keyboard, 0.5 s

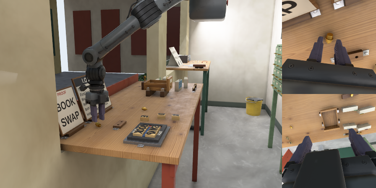R 19 -156 1873, 0 100 0, 29 0 96, 94. L -197 352 1133, 0 100 0, 70 0 71, 30. Base. Camera 395, 0 21 98, 100 1 0

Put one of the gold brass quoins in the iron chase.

L> f25
